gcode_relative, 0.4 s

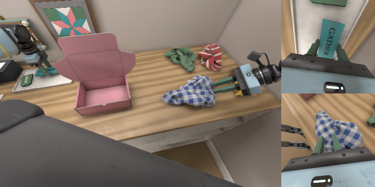R 564 -194 108, -5 71 -70, 100 8 0, 27. L 479 692 34, -1 1 -100, 83 56 0, 54. Base. Head 18 54. Camera 189 23 467, 56 18 -81, 31 -95 0

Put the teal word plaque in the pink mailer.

T2 G91 G1 X-26.7 Y-42.4 Z56.0 A0.1 B-0.1 C-8.9 S51.7
